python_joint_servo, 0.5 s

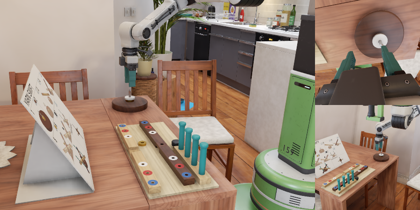R joints 90 92 -121 115 78 -62 29, 665 -328 131, 0 0 -100, -3 -100 0, 62. Torso joints 465. Base. Camera 1037 975 485, -34 -88 -32, -93 36 2
arm.servo_j([1.565, 1.602, -2.105, 2.005, 1.355, -1.076, 0.512])
arm.gripper.move(0.062)
torso.move(0.465)
base.move(0.000, 0.000, 0.000)

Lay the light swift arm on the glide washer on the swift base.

arm.servo_j([1.415, 1.598, -2.125, 2.151, 1.265, -1.101, 0.460])
arm.gripper.move(0.048)
torso.move(0.466)
